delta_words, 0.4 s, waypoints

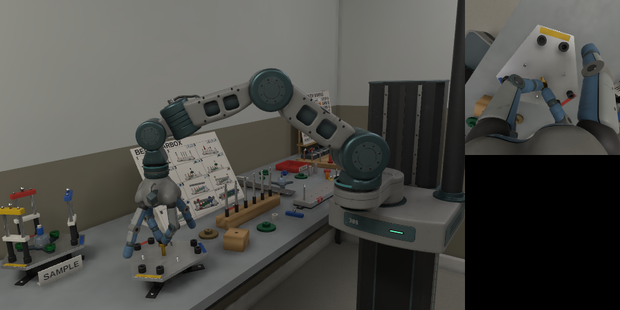R -191 387 837, 0 100 0, -76 0 65, 3, tips 0 -12 155, 100 0 155, 0 11 155, -100 0 155. Base. Camera 492, -1 22 98, 100 4 0

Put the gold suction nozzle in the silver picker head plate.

R down 22 near 1 close 3t500520487i500500500m500470477r500500500 B500500500
